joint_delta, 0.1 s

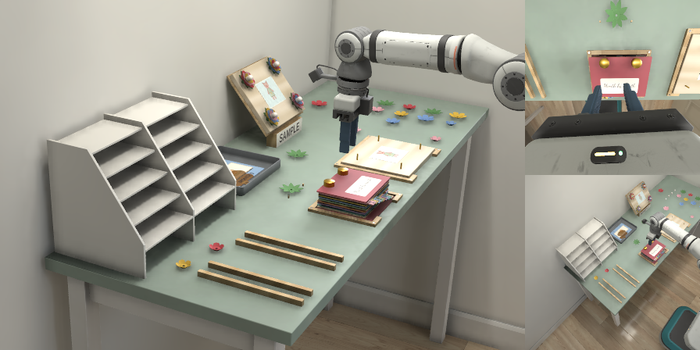R joints 13 39 57 0 84 165, 696 -148 149, 1 0 -100, 3 -100 0, 39. Torso joints 352. Base. Camera 153 1552 823, 37 -84 -39, -91 -41 3

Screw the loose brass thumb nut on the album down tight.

done
